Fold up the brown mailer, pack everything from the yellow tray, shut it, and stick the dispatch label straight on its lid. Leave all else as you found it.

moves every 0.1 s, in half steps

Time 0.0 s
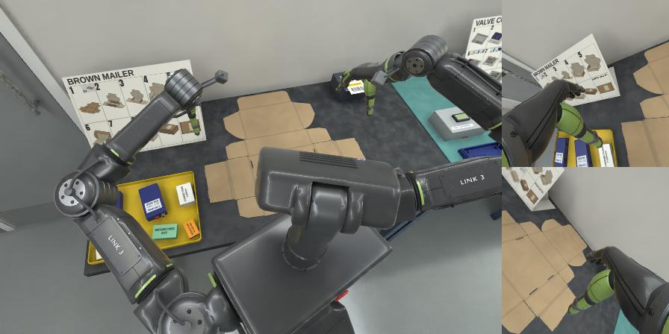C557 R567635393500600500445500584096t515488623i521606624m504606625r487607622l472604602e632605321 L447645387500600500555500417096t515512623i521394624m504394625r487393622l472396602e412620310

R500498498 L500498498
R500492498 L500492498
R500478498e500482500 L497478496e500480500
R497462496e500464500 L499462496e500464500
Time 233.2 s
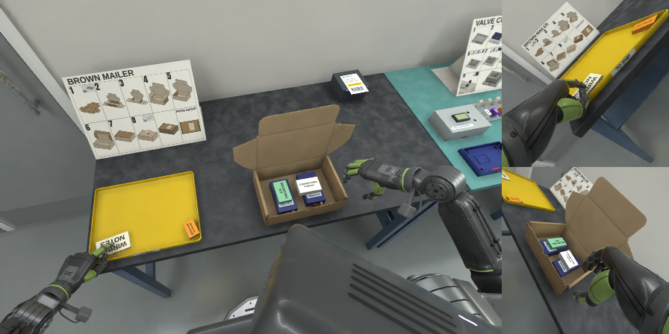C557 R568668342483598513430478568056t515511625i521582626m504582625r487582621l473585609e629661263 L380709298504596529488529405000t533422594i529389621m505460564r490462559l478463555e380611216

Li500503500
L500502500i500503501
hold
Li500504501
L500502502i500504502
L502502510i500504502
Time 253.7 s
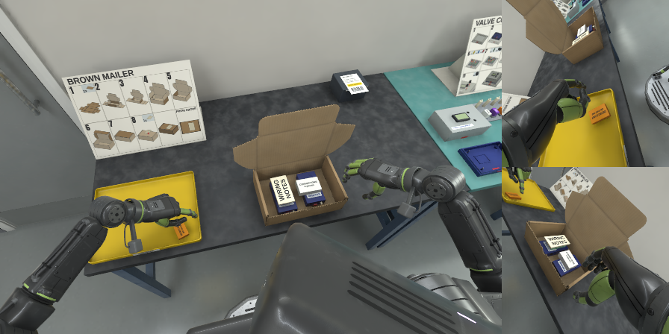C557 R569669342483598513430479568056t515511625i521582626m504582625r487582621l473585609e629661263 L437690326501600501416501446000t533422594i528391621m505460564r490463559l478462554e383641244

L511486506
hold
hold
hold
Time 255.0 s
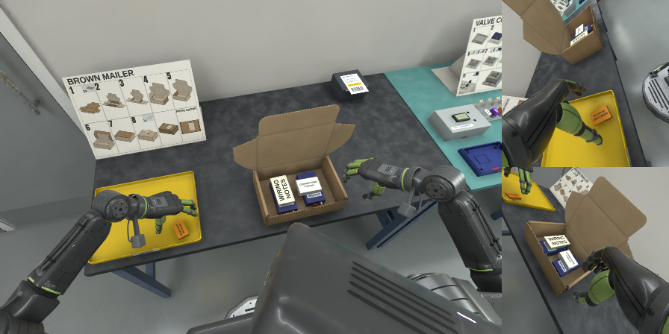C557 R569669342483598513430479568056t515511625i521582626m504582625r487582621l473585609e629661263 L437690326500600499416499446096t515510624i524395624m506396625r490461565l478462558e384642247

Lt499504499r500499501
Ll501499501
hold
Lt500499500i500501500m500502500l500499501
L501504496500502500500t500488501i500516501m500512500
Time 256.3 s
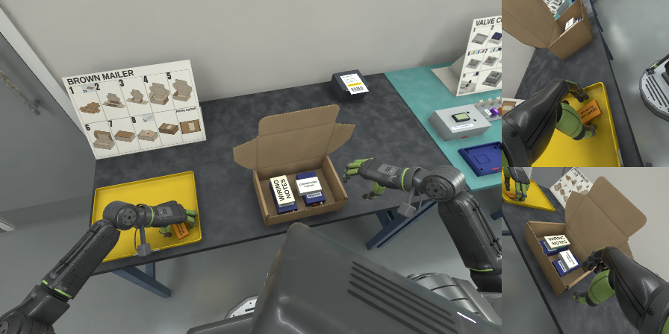C557 R569669342483598513430479568056t515511625i521582626m504582625r487582621l473585609e629661263 L437704325500600500413499450055t515488624i524419625m506417625r490460565l479461559e386647247

Lt500495500i500503500m500503500r500500499
Lt500501500i501500500m500500501r500500501l500500501
Lt500495500i500502500m500502500r500500499l500500499
Lt500499500i500501500r500500501l500500501
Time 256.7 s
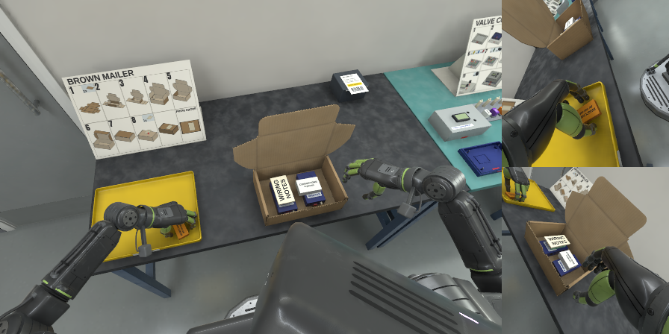C557 R569669342483598513430479568056t515511625i521582626m504582625r487582621l473585609e629660263 L437704325500600500413500450051t515485625i524420626m506418625r490460566l479461559e386646247

Lt500496500i500505500m500505500
Lt500496500i500505500l500500501
Lt500496500i500505500m500505500
Lt500496500i500505500m500505500
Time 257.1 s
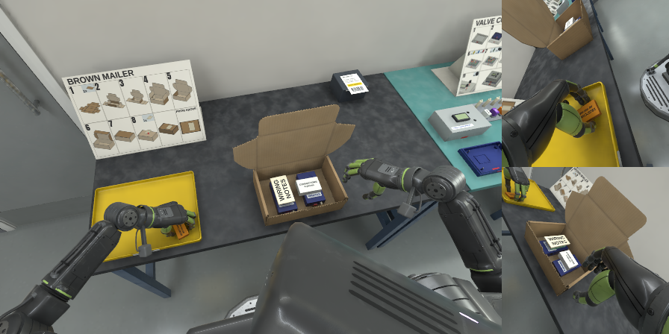C557 R569669342483598513430479568056t515511625i521582626m504582625r487582621l473585609e629660263 L437704325500600500413500450042t515481625i524424626m506424625r490460567l479461560e386646247

Lt500496500i500506500m500505500
Lt500496500i500506500m500505500
Lt500496500i500506500m500505500
Lt500496500i499506500m500505500
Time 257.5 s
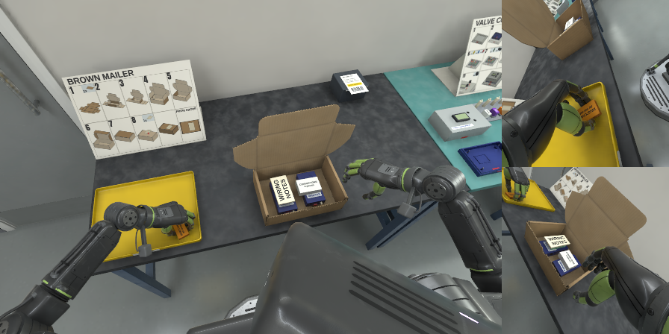C557 R569669342483598513430479568056t515511625i521582626m504582625r487582621l473585609e629660263 L437704325500600500413500450033t515478625i524430626m506430625r490460567l479461560e386646247

Lt499500500i499507500m500500501
Lt500494499i499504499m500502499r500500499l500500499
Lt501486497i499506498m500505498r500500497l501500498
Lt502478494i499509497m500509496l501500497
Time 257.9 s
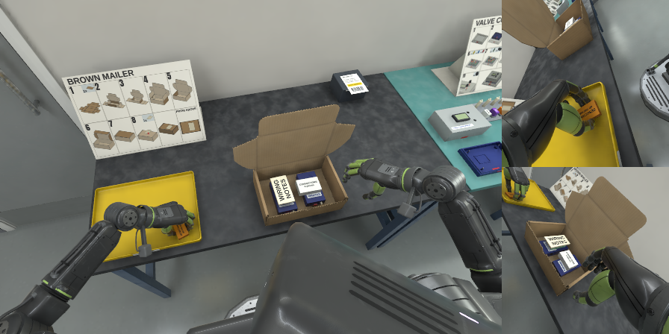C557 R569669342483598513430479568056t515511625i521582626m504582625r487582621l473585609e629660263 L437704325500600500413500450031t515476624i524431626m506431625r490460565l479461558e386646247

Li499510497r500500497
Lt502479494i499512497m499510497r500500497l501500497
Lr500500497
Lr500500497l500500498
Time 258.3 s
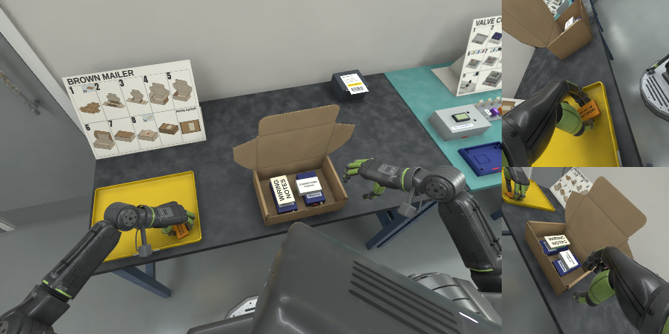C557 R569669342483598513430479568056t515511625i521582626m504582625r487582621l473585609e629660263 L437704325500600500413500450030t515476624i524431625m506431625r490460561l479461555e386646247

Lr500500497l500500498
L500470498
L500422500r500499497l500499498
L522402509500506500500
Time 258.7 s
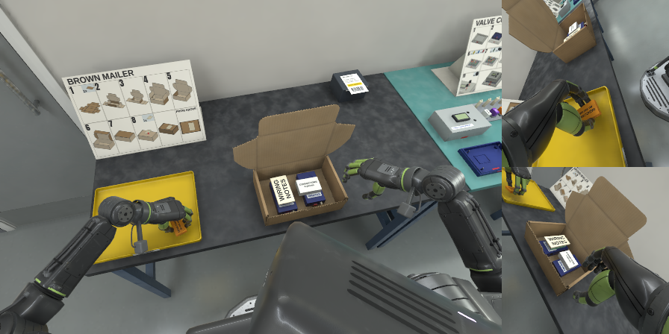C557 R568669342483598513430479568056t515511625i521582626m504582625r487582621l473585609e629660263 L437694325499600500413500450030t515476624i524431625m506431625r490459558l479460553e385644247

L556422517500514500500
L585446526500522500500r499499499l500499499
L601458534500526500500
L607466537500526500500
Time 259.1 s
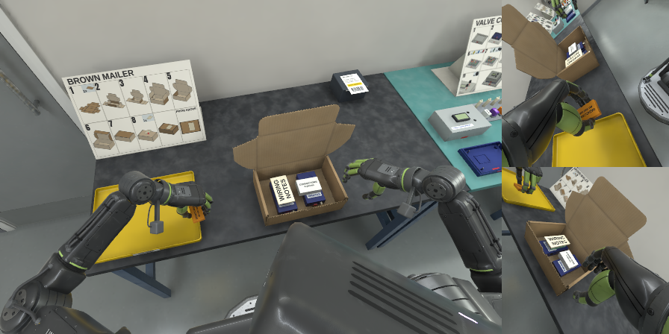C557 R569669342483598513430479568056t515511625i521582626m504582625r487582621l473585609e629660263 L456683331499600500406499465030t515476624i524431625m506431625r490458557l478459552e390646261

L609470537500526500500r500499499l500499499
L611476534500520498500e564506593
L613486534502510498500e569504584
L613494532502504500500
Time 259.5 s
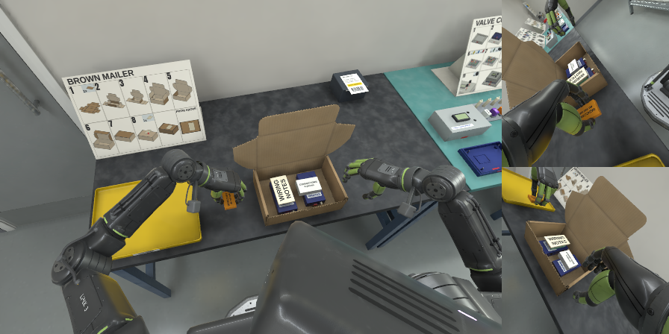C557 R569669342483598513430479568056t515511625i521582626m504582625r487582621l473585609e629661263 L480680339500600499403500477030t515476624i524431625m506431625r490458556l478458551e404648282

L615496532
L613500532
L613502532
L613504532
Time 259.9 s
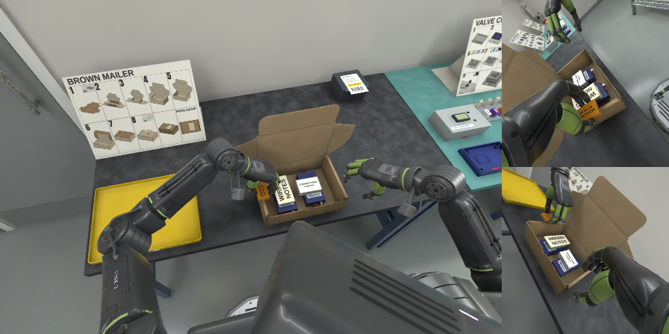C557 R569669342483598513430479568056t515511625i521582626m504582625r487582621l473585609e629661263 L502680346499600499403499478030t515476624i524431625m506431625r490458556l478458551e423649296

L613508532
L613508532
L612508530e603480534
L608512529e597462533
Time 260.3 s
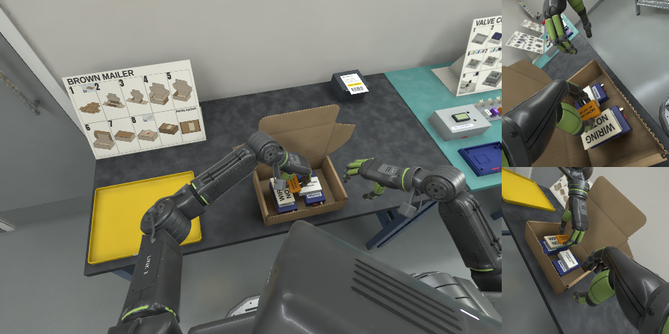C557 R569669342483598513430479568056t515511625i521582626m504582625r487582621l473585609e629661263 L530683354499600499403499478030t515476624i524431625m506431625r490458556l478458551e445646305

L598516528e592450527
L569528523e572462517
L531540513e539484506
L503544506e514502500
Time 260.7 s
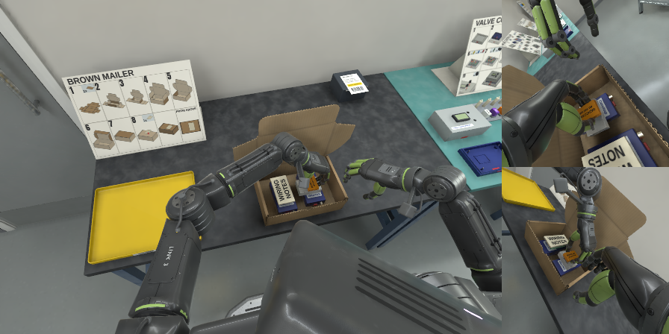C557 R569669342483598513430479568056t515511625i521582626m504582625r487582621l473585609e629660263 L543690359499600499403499477030t515476624i524431625m506431625r490458556l478458551e460639309

L494534501e506506499
L496520499e504504499
hold
hold
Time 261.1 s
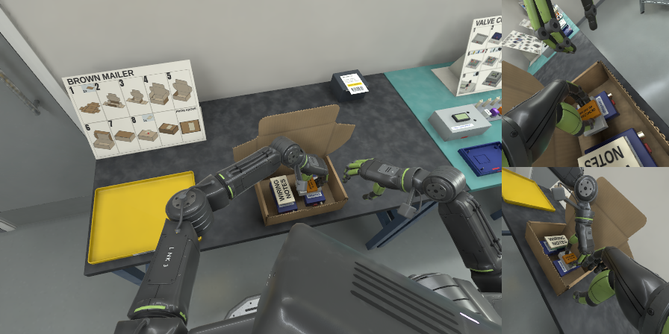C557 R569669342483598513430478568056t515511625i521582626m504582625r487582621l473585609e629661263 L542692359500600500403500477030t515476624i524432625m506431625r490458556l478458551e460639309

hold
Lt502480495i498510498m500508498r500499500
Lt501490498i499505499m500504499
L496508499t500501500i500499500m500499500r500501500
L496506499t500502500i500497500m500498500r500501500
L493498497t500504500i500495500m500495500
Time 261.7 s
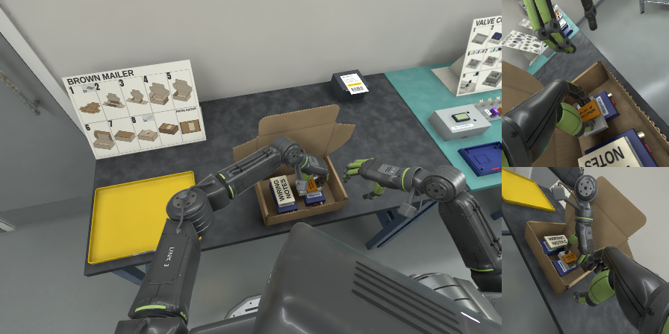C557 R569669342483598513430478568056t515511625i521582626m504582625r487582621l473585609e629661263 L543692359500600500403500477033t515478624i524430625m506430625r490458556l478458551e460639309

L485458492t500509500i500489500m500490500r500501502l500501502
L469420485i500489500m500490500r500501503l500501503e452446514
L431428473t500504500i500494500m500495500r500501507l501502506
L390462461i500499500r500501506l501501504
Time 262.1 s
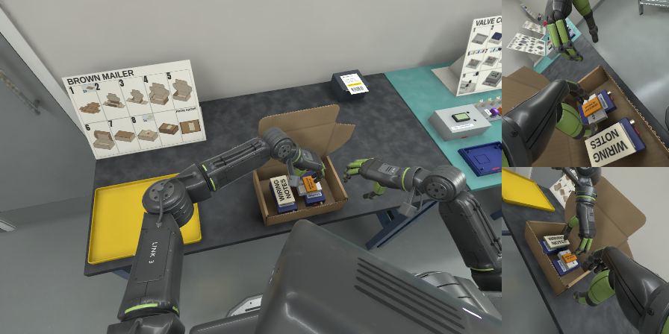C557 R569669342483598513430478568056t515511625i521582626m504582625r487582621l473585609e629660263 L533681355499600500403500477051t515486624i524420625m506420625r490459561l478460555e449632310

L369484457i500501500m500501500l500500502
L367488457r500500502l500500502
L369490457498498500500i500501500r500500502
L373488458498494500500r500500502
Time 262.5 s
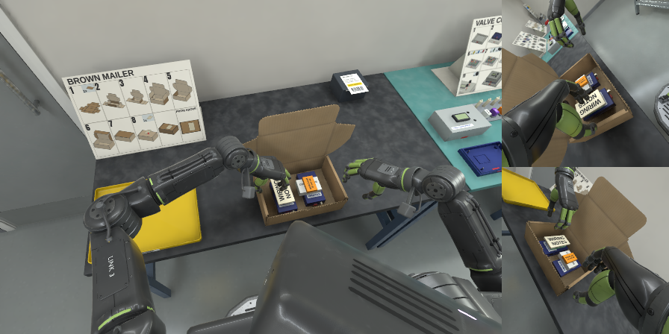C557 R569669342483598513430478568056t515511625i521582626m504582625r487582621l473585609e629661263 L505678346500600501403500476050t515486624i524421625m506421625r490460565l478460558e422632302

L384484460500480498500l500500501e394490434
L396482462501464496500e401484427
L405480465503450493500l501500501
L409480466503444493500
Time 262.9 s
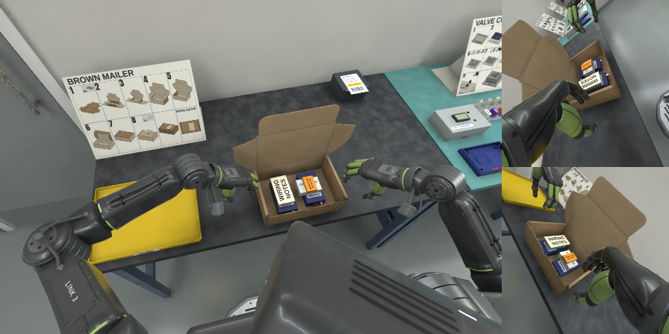C557 R569669342483598513430478568056t515511625i521582626m504582625r487582621l473585609e629661263 L486675340503600503411504454050t515486624i524421625m506421625r490460566l478460559e400630286

L414478468503444493500
L420478471503448493500
L450486480501466496500
hold
